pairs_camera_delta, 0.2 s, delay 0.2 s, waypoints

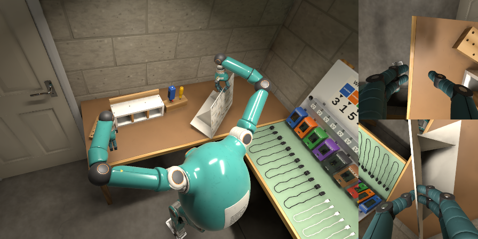R 295 -198 1428, 20 72 67, -84 -22 50, 0, tips 0 -9 144, 12 4 145, -12 4 145. L -386 141 1207, -12 63 76, -38 -74 55, 40, tips 0 29 145, 12 -28 147, -12 -28 147. Base. Camera 1234, 12 -63 -77

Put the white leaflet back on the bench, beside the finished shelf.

R: position x=-36 y=+31 z=-32 rotation rx=-1.1 ry=+6.5 rz=+13.6 grip=+1 thumb thumb_x=+0 thumb_y=+31 thumb_z=-21 index index_x=+0 index_y=-24 index_z=-15 middle middle_x=+0 middle_y=-23 middle_z=-14 | L: position x=+0 y=+0 z=-1 rotation rx=+0.1 ry=+0.0 rz=+0.0 grip=-1 thumb thumb_x=+0 thumb_y=+0 thumb_z=+0 index index_x=+0 index_y=+0 index_z=+0 middle middle_x=+0 middle_y=+0 middle_z=+0 | base forward=+1 left=+0 turn_left=+0.0
